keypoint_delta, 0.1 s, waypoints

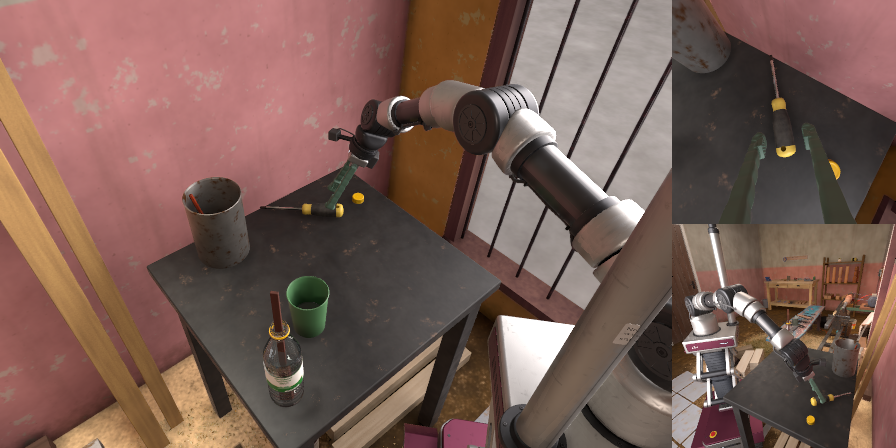R 1 813 946, -42 91 4, 9 0 100, 55. Camera 881, 1 70 72, 100 -1 0

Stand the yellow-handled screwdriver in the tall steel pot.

R500500500
